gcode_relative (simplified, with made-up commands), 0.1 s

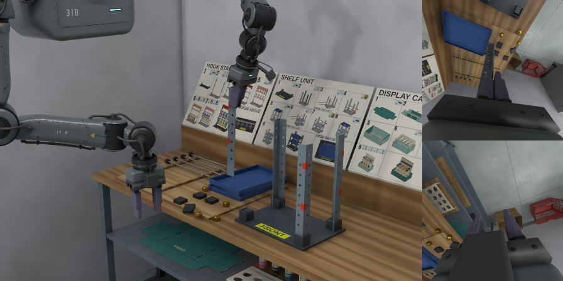R 212 35 139, 3 -1 -100, -29 -96 0, 48. L 169 463 356, -30 -2 -95, 5 -100 0, 7. Base. Camera 1281 -903 754, -64 72 -28, 75 66 -1

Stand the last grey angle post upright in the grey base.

T2 G91 G1 X0.0 Y0.0 Z0.0 A0.0 B0.0 C0.0 S0.0
M100 (base) 10.3 -10.9 -2.3
